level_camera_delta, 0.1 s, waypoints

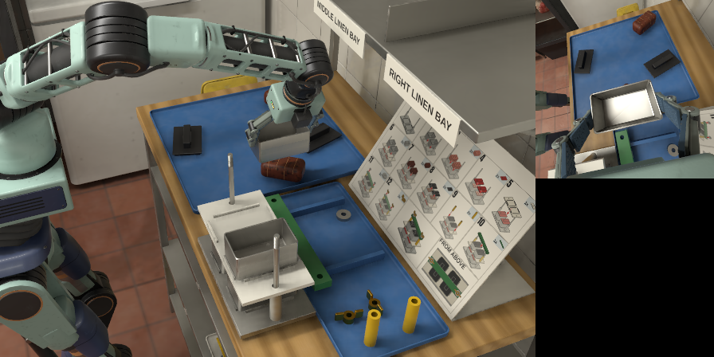R 26 809 1132, -18 87 46, 93 0 37, 117. Base. Camera 970, 0 64 77, 100 0 0

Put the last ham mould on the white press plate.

R510480390500500501492 B500500500
